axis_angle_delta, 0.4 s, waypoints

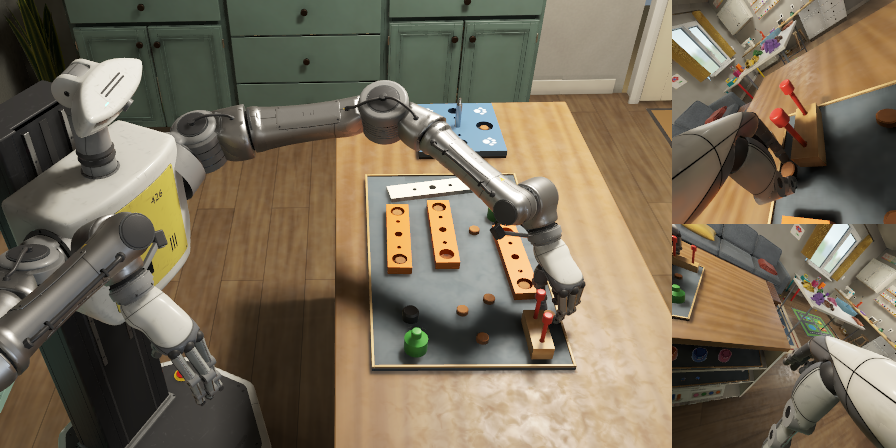R 378 -219 196, 0 0 -100, 98 -21 0, 104, tips 9 -10 133, 25 112 135, 7 113 135, -11 113 131. L 840 314 24, 3 -2 -100, -82 57 -4, 10, tips 15 -31 134, 17 -68 136, 7 -48 80, -11 -43 71. Base. Camera 919 -731 1052, -36 68 -63, 89 45 -2

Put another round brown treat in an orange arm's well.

right position: 0.0 0.0 0.0; rotation: -0.68 0.73 -0.10 0.1; thumb: 0.0 0.0 0.0; index: 0.0 0.0 0.0; ring: 0.0 0.0 0.0
left position: -1.6 2.1 3.8; rotation: 0.03 0.17 0.98 1.7; gripper: 0.0; thumb: 0.1 -1.1 -0.3; index: 0.2 1.1 -0.3; middle: 0.0 0.0 -0.6; ring: 0.0 0.0 -0.5
base: 0.0 0.0 0.0
